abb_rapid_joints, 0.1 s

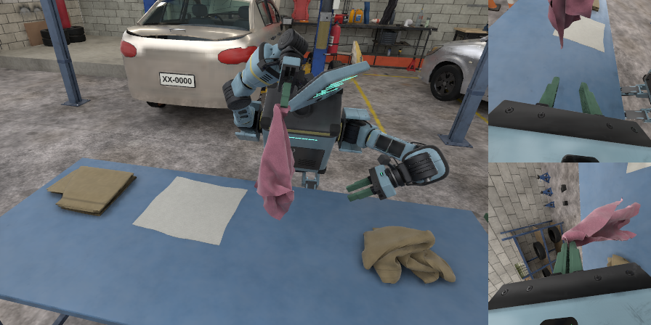R joints 162 4 -66 55 -114 101 129, 614 -49 1305, 76 0 -65, -64 -12 -76, 3. L joints 127 47 -71 77 132 -80 -55, 595 190 1026, 0 -81 -58, -100 -1 1, 39. Torso joints 287. Base. Camera 1420 2 1588, -84 -17 -51, -21 98 2
T_ROB_R: MoveAbsJ [161.6,4.2,-65.6,55.5,-114.0,101.2,129.1], vmax, fine, tool0;
T_ROB_R: g_MoveTo 2.6;
T_ROB_L: MoveAbsJ [126.7,47.1,-70.7,77.4,132.2,-80.0,-54.6], vmax, fine, tool0;
T_ROB_L: g_MoveTo 39.3;
Set_torso [286.9];
Set_base [0.0,0.0,0.0];

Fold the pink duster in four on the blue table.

T_ROB_R: MoveAbsJ [161.4,4.5,-65.3,56.0,-114.0,101.3,130.9], vmax, fine, tool0;
T_ROB_R: g_MoveTo 0.0;
T_ROB_L: MoveAbsJ [126.4,46.9,-70.4,77.2,132.4,-79.7,-54.7], vmax, fine, tool0;
